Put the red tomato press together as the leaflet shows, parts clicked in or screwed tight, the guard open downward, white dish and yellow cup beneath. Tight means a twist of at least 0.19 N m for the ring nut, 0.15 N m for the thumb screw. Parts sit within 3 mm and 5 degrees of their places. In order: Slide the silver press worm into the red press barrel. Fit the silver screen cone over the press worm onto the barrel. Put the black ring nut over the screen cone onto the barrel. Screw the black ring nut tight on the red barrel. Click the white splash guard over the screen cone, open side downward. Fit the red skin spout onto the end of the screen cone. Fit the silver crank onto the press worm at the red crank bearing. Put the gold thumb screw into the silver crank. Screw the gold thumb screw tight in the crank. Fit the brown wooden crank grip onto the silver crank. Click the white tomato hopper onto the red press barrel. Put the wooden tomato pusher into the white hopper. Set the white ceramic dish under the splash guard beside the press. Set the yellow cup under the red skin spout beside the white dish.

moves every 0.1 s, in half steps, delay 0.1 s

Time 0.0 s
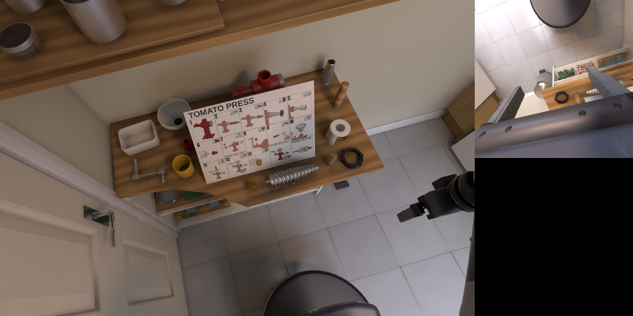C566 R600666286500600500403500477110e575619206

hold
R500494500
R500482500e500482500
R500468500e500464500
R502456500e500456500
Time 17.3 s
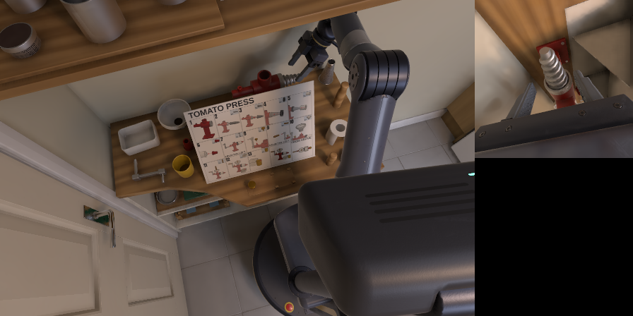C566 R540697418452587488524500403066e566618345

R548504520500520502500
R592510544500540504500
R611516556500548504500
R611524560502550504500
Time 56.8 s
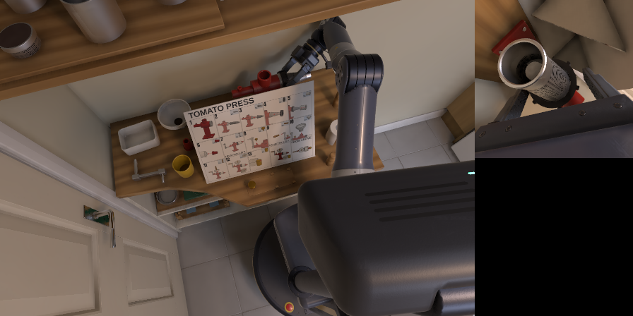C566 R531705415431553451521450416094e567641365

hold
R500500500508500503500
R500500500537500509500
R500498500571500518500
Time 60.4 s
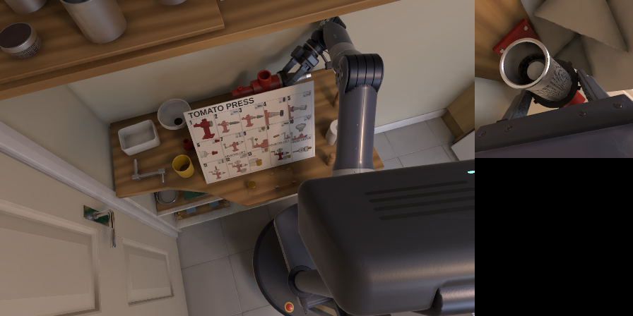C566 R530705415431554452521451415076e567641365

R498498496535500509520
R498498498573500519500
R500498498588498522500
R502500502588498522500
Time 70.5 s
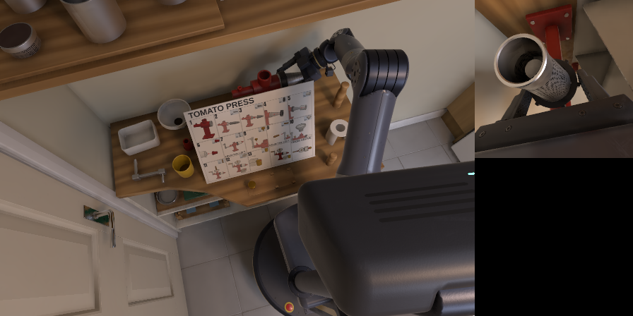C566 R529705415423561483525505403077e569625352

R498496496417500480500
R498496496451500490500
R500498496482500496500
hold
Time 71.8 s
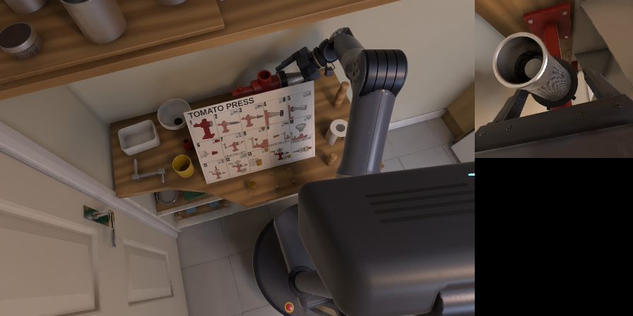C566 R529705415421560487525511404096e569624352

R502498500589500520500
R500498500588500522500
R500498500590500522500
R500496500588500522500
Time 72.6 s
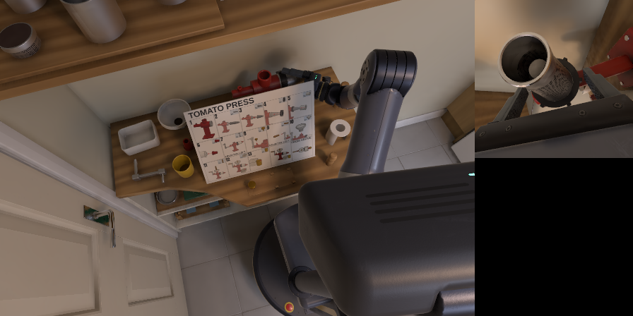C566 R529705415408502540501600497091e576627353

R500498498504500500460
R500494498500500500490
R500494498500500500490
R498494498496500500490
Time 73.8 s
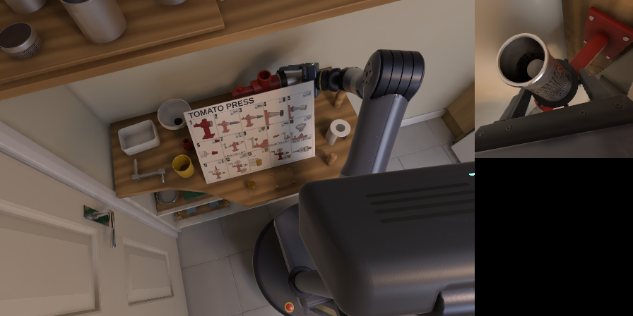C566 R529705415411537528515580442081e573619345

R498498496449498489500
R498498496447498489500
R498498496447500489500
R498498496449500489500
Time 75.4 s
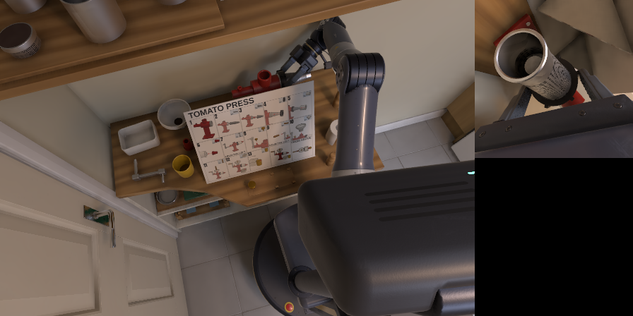C566 R529705415430555455522457413083e567639364

hold
hold
R501500490488500499513
hold
R500502496
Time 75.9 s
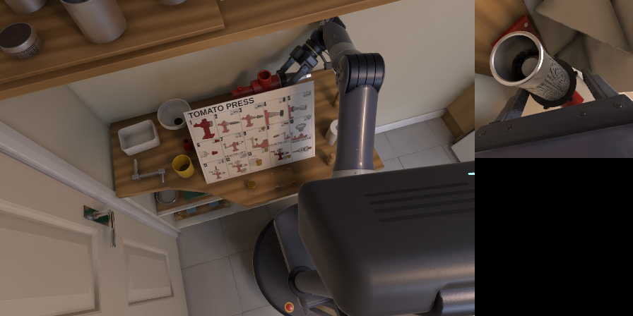C566 R529705414430554453522454414096e567639364

hold
R512490503508500503500
R531474513530500507500
R545462516543500510500
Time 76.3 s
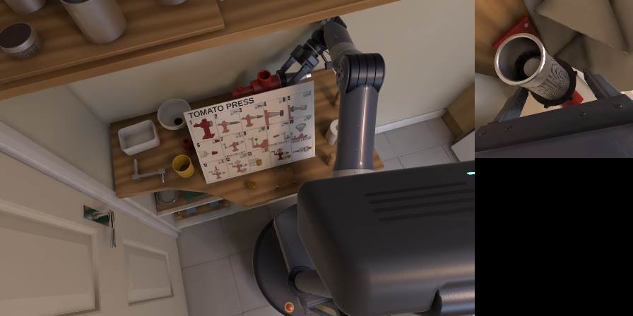C566 R531704415429555455523458412096e567639364

R547460512549500512500
R535472507539500510500
R516486501518500504500
hold
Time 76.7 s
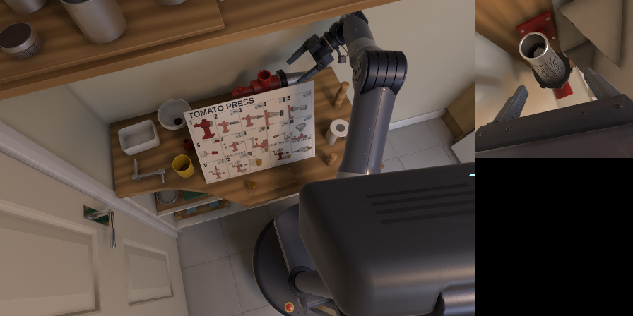C566 R539697418425560473525488404096e573629356

hold
hold
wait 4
R520506500516520497500
R538512503533538493500
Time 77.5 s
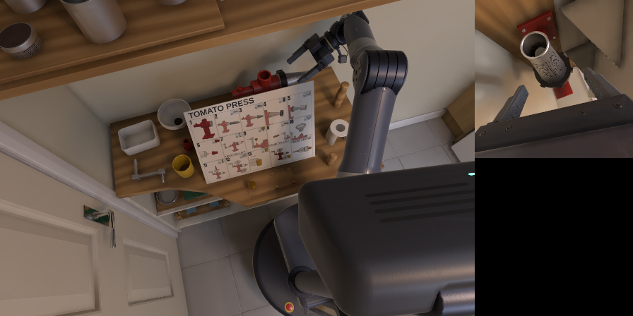C566 R539697418425561473525488404096e573629356

R548512500539544489500
R548514504537544487500
R548514504538544483500
R550512503536546481500
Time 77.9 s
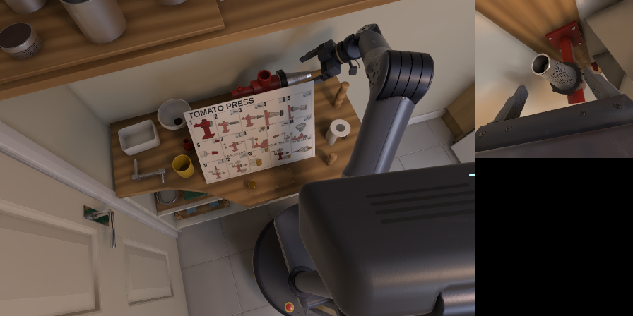C566 R547699419426567508498510401096e576616341

R552510501532546479500
R554510499528546474500
R555508497525546472500
R553506495523546472500
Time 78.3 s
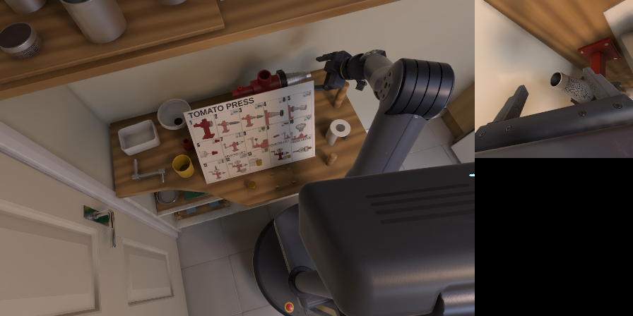C566 R558702420446568549469538413096e574607327

R545504494514538475500
R535504493508530481500
R527502494503524484500
R525502492501520484500
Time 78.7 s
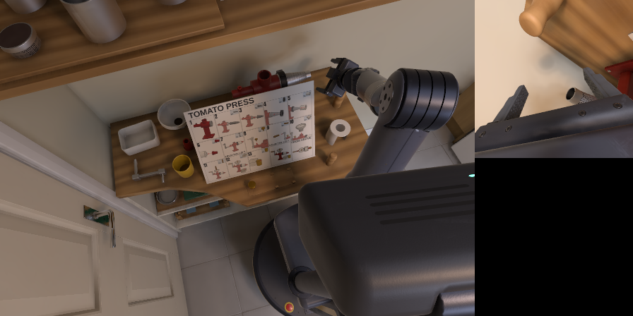C566 R570704419480567571453557433096e570603319

R523500494501520486500
R521502494501518488500
R515502493499514490500
R510502495499510494500
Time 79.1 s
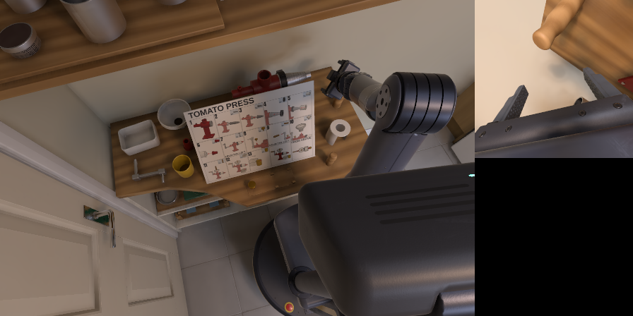C566 R574704418497568574450563440096e568602317

R508498499500508496500
R508498499501508494500
R509500495499508494500
R513502491497512494500
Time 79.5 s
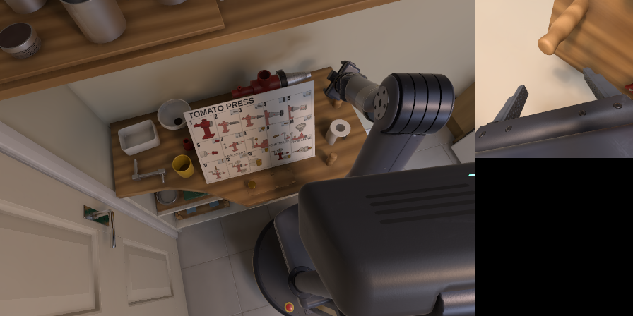C566 R577704417507568573449565444096e567602317

R519500490493516491500
R519500490491518489500
R519502488491520491500
R524502484489524491500
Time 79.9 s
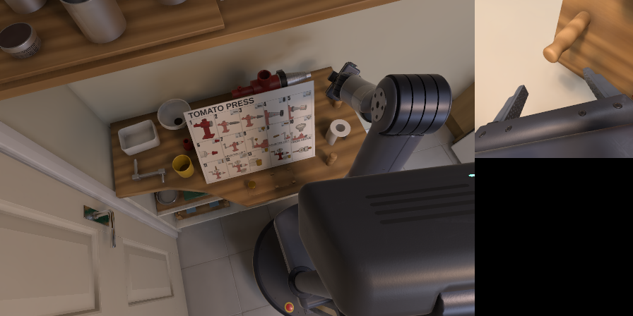C566 R580705415519570569447567448096e566602317

R526502480485530489500
R527504472475536490500
R525506464466540495500
R518510459460542500500
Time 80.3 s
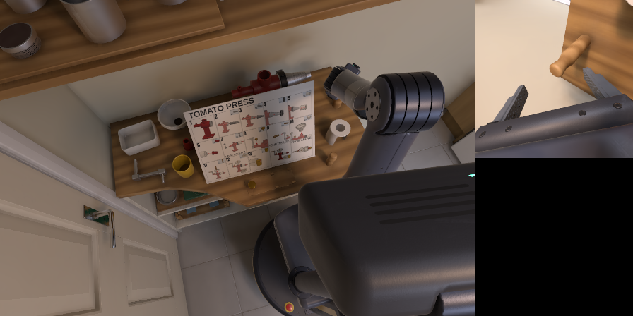C566 R585705411536574557442566452096e564603318

R508514459453540504500
R500520458449534505500
R492522457449530507500
R486524457449526509500
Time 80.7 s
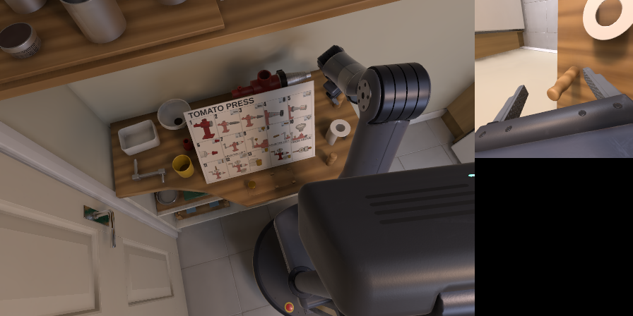C566 R587709401547587512426547452096e563606327

R482524456445524509500
R480526458445524509500
R476526460447524509500
R474524459445522511500
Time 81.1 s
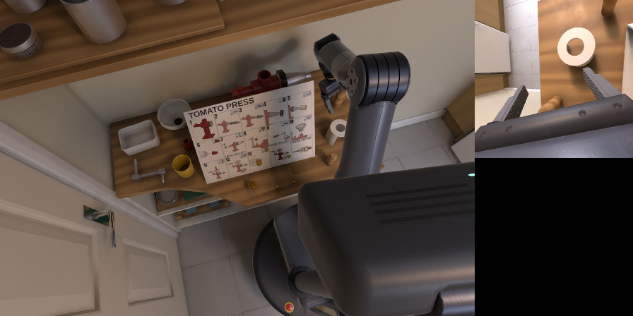C566 R583714392539586468414522453096e562615341

R473522461447518511500
R484514474467512507500
R495504489
hold
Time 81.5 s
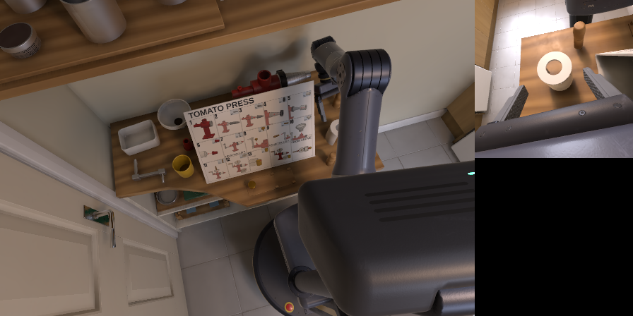C566 R578719385527571435408500461096e563627354

R500498498500500500500
hold
R502502496
R508516483
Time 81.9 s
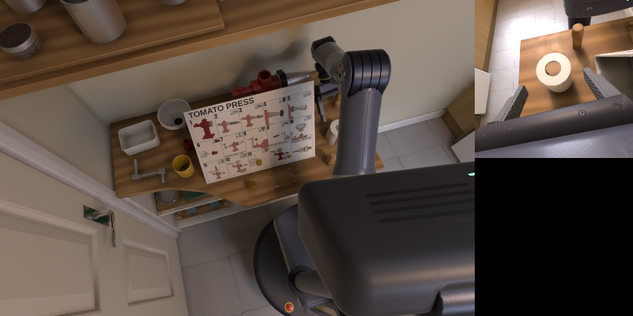C566 R578719385527571435408500462096e563627355

R513534467
R516540461
R518540461
R513532469
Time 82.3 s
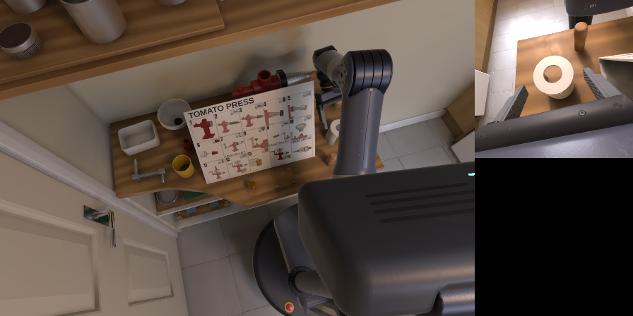C566 R580724380527571435408500462096e564627354

R508522479
R505510488
R503502494
hold
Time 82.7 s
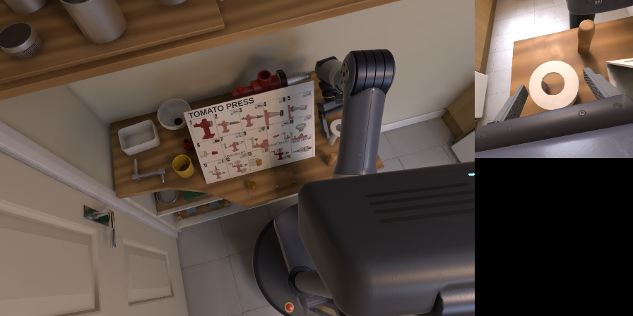C566 R582730374527571435408500462096e565627355

R500500498500500500460
R500500500500500500460
R500498500500500500460
R500498498500500500460
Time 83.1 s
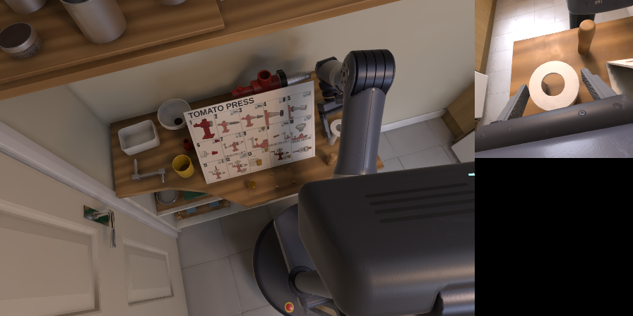C566 R582730374527571435408500462084e565627355

R500498498500500500460
R500500498500500500490
R500498498500500500490
R500480498500500500490
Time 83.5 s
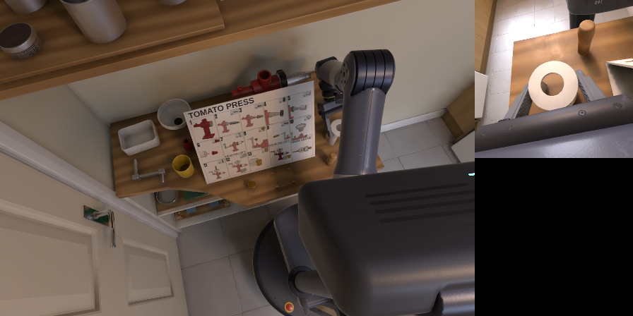C566 R582730374527571435408500462071e565627355

R502462498
R502470498
R500488498
hold
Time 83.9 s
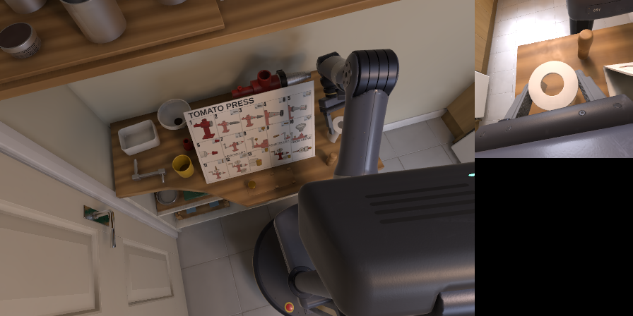C566 R582725374527571435408500462071e565624352

hold
R496476518506490521500
R491454537514482543500
R490448543517480552500
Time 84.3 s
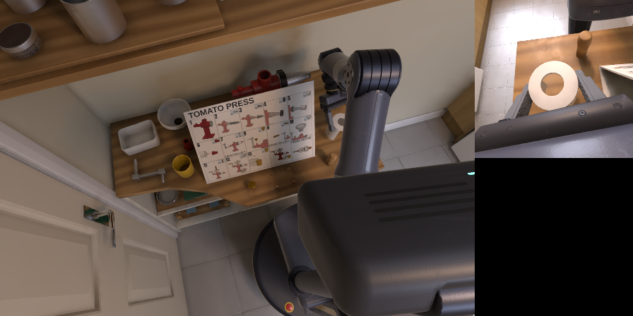C566 R582723376524573437409494459071e566623350

R490450545517478552500
R490450547519476552500
R492452547522476550500
R494456548522476548500
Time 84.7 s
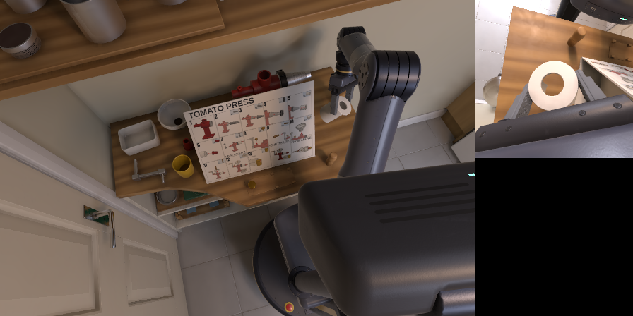C566 R579710388499587451428465440071e570617344

R494458550524476548500
R495462550526474547500
R497468550526474545500
R497476554528472543500
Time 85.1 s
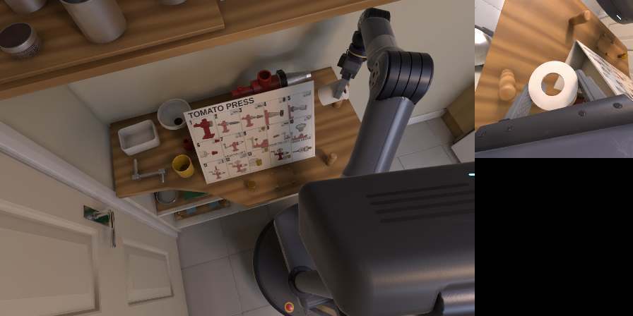C566 R578703398477590463453457423071e575617343

R499482558530472541500
R497490560530472541500
R493500560533470539500
R489512557533470537500
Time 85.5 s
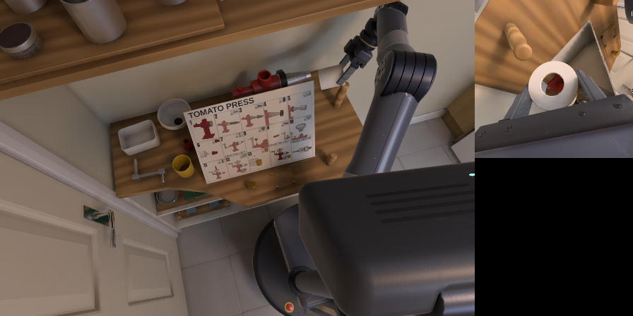C566 R577699412452585476489468406071e581622348

R487520555535468537500
R482532547533466537500
R477538534529468533500
R484526519518480520500
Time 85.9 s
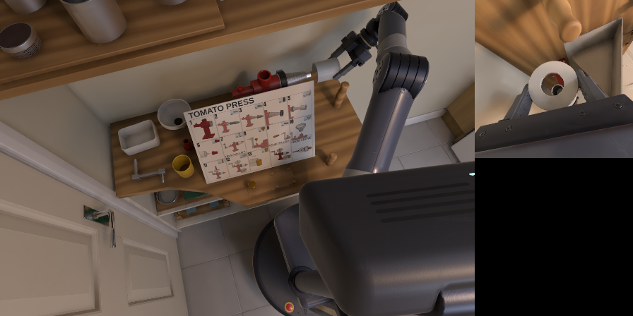C566 R573704424435574482520493402071e586633357

hold
hold
R500498496
R496500498
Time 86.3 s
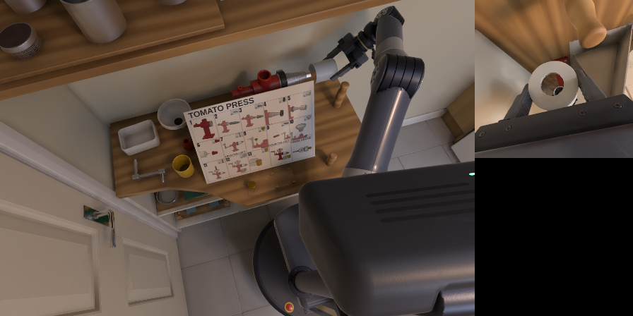C566 R572707425432571482525499403071e587638360

R475500492
R453498486
R443498483
R443498483
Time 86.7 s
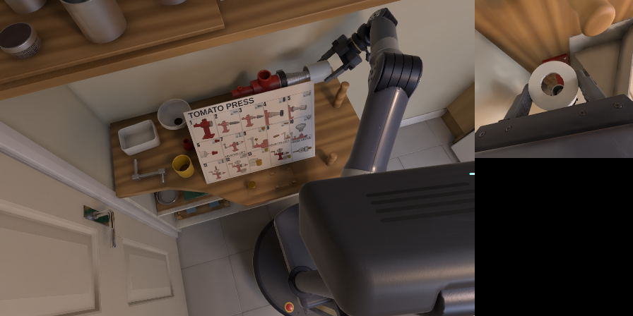C566 R565707424432571482525499403071e584635359

R443498483
R447498485
R449498485498500502500
R455498486
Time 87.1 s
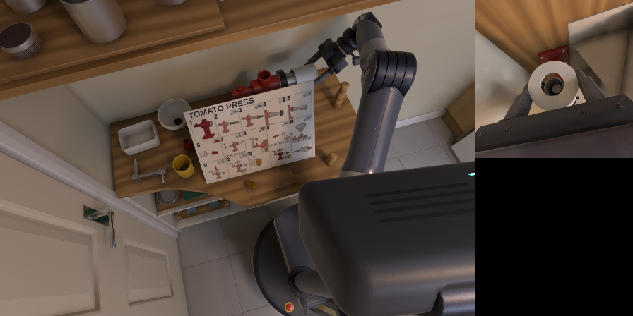C566 R554707421432571482525499403071e578630356

R467500489500500500500
R475500492
R479500492
R473502490
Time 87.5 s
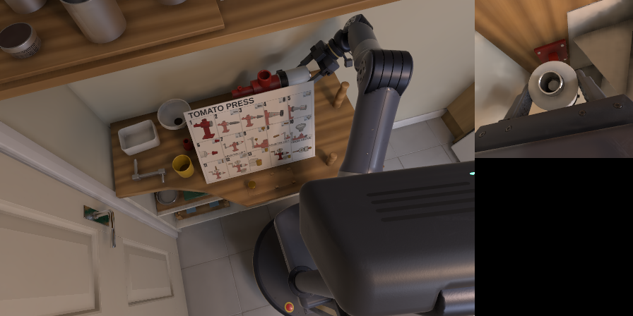C566 R547707419432571482525499403071e575628355

R473502490
R475502490
hold
hold
R493500493
